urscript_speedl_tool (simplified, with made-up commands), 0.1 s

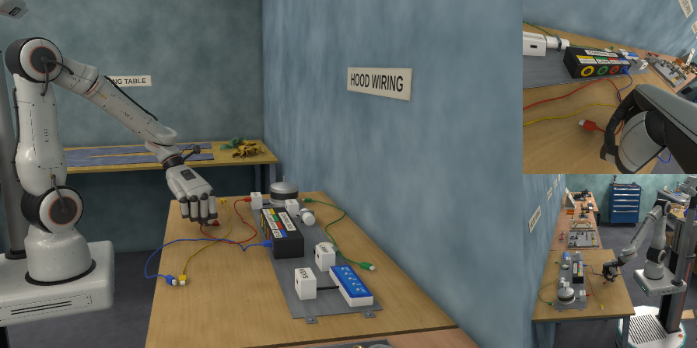R -184 472 1248, 7 100 5, 67 -1 -74, 0, tips 25 57 155, 27 74 157, 10 64 89, -14 61 79, -31 60 72. Base. Camera 483, 0 24 97, 100 2 0

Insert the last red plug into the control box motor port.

speedl(in_tool([-0.014, -0.015, 0.036, 0.04, -0.01, -0.06]), a=5)
rq_move(255)
set_thumb([0.000, 0.000, 0.000])
set_index([0.000, 0.000, 0.000])
set_middle([0.000, 0.000, 0.000])
set_ring([0.000, 0.000, 0.000])
set_little([0.000, 0.000, 0.000])
set_base([0.000, 0.000, 0.00])
